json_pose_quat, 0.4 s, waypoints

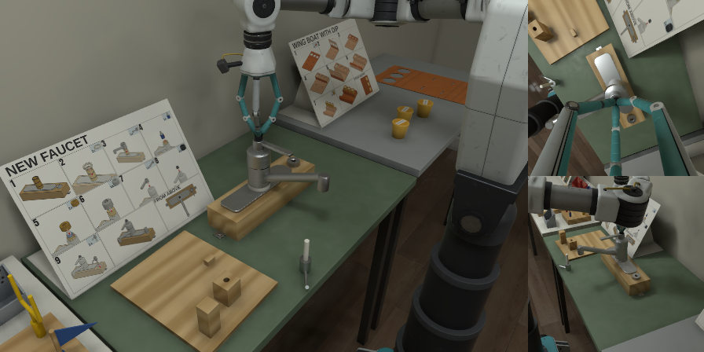R 514 3 228, 0 0 -100, 57 -82 0, 3, tips 0 -8 200, 7 4 199, -8 4 199. Base. Camera -90 700 718, 53 -63 -56, -76 -64 0
{"arm": {"position": [0.514, 0.003, 0.228], "rotation": [0.000, 0.954, 0.301, -0.002], "gripper": 0.003, "thumb": [0.000, -0.008, 0.200], "index": [0.007, 0.004, 0.199], "middle": [-0.008, 0.004, 0.199]}, "base": [0.000, 0.000, 0.000]}

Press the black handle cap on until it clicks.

{"arm": {"position": [0.513, 0.003, 0.216], "thumb": [0.000, -0.008, 0.199], "index": [0.007, 0.005, 0.199]}, "base": [0.000, -0.001, 0.000]}
